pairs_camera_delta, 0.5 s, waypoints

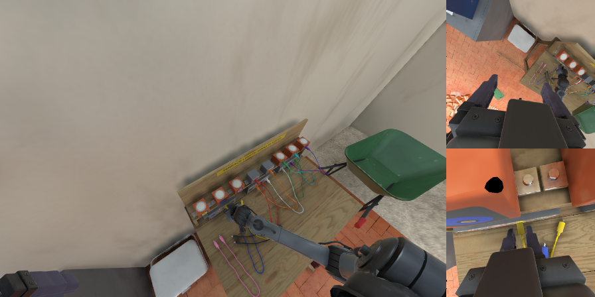R 33 351 856, -26 24 94, 84 -43 34, 25. L -265 239 197, 0 61 79, 53 -67 52, 94. Base. Camera 955, 0 -62 -79

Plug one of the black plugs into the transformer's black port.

R: position x=+18 y=+22 z=-41 rotation rx=-0.7 ry=-8.4 rz=-12.8 | L: position x=+0 y=+0 z=+0 | base forward=+0 left=+0 turn_left=+0.0
